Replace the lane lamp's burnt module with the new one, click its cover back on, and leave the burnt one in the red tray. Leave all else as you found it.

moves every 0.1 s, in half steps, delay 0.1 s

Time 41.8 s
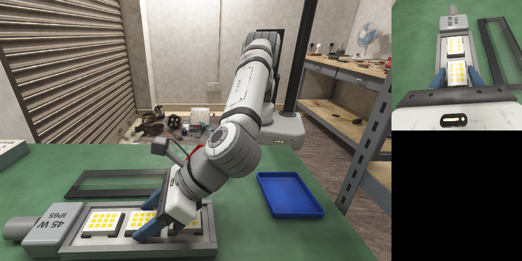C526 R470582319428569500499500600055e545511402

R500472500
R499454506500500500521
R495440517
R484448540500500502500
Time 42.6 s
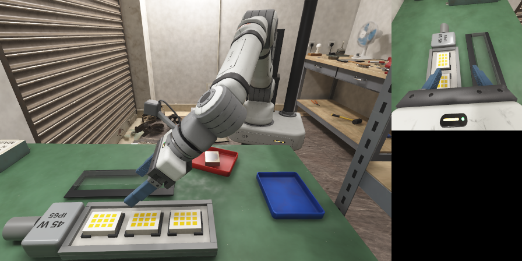C526 R464570336427568499499500600076e544494414

R465500599
R469502586500500502500
R476500565
R486500540
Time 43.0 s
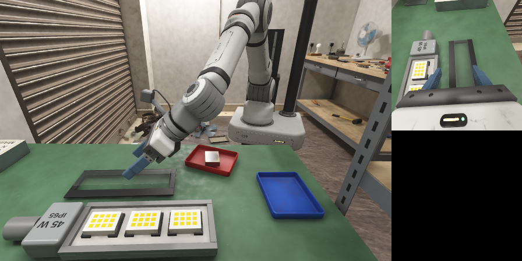C526 R458570352426567499499500600076e543487423

R495500517
hold
hold
hold
R490516500500500502494
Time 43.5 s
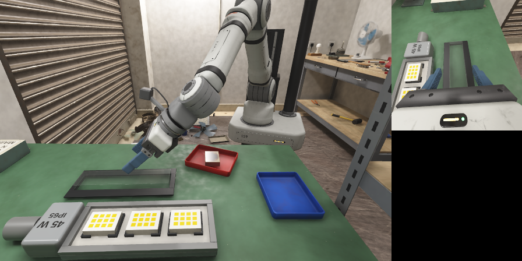C526 R457570355426567499499500600076e542485426

R478536500
R467556500
R465558500
R471550501
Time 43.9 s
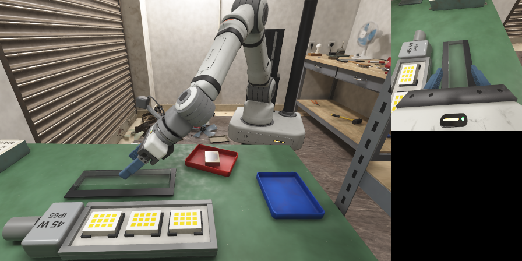C526 R452578355425566499499500600070e538490422

R480538500
R490520500500500500500
hold
hold
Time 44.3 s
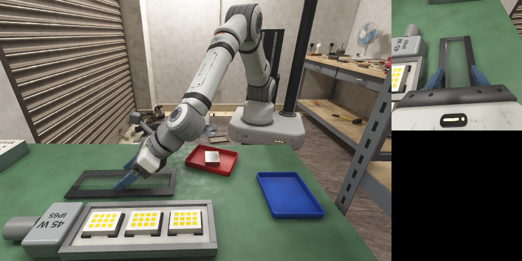C526 R448585355425566499499500600070e535493420

R502498500500500500460
R500498500500500500460
R500500500500500500460
R500500500500500500460
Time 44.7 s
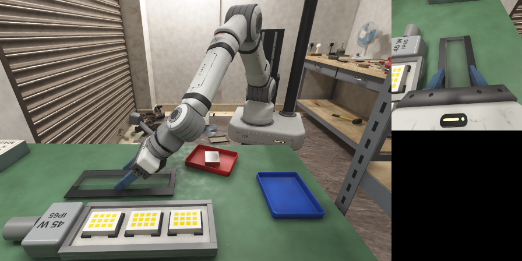C526 R448585355425566499499500600056e535493420

R500500500500500500460
R500500500500500500490
R500500500500500500490
R500500500500500500490
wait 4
R500478500
R502456500
R503428494
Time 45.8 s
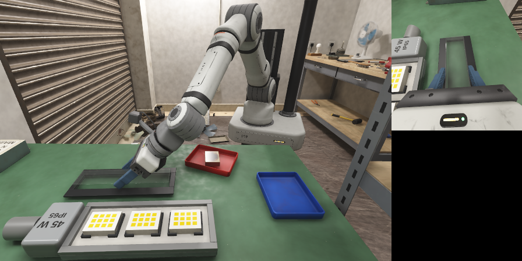C526 R448581355425566499499500600055e536492422

R509422485
R524438460
R541466434
R551488412
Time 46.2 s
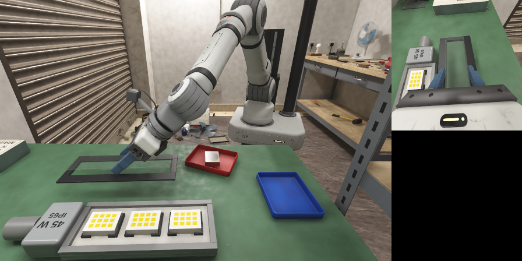C526 R453569348425567499499500600055e540490421

R557498403
R560498399
R559500401
R549502416
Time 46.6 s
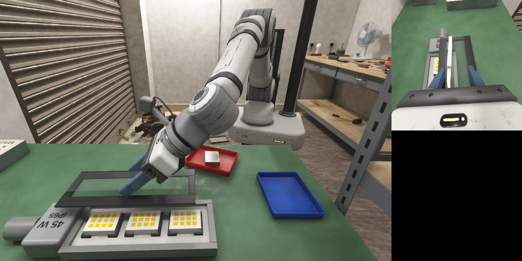C526 R465569328425567499499500600055e544500410

R537508434
R522522461
R509532483
R502524498
